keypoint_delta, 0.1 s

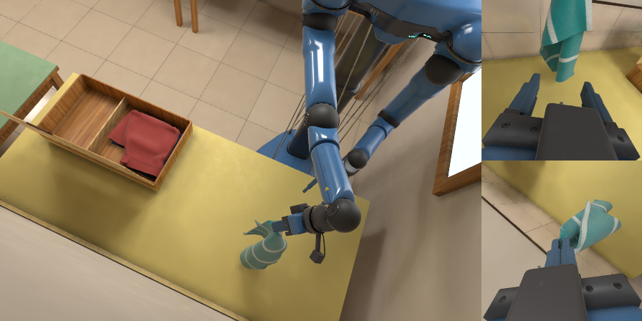R 184 847 158, -48 87 5, 85 45 28, 5. L 376 1089 312, -72 34 -61, -65 0 76, 70. Base. Camera 1403, 8 92 39, 100 -9 0

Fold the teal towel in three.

R500500500504502501496498499 B500500500
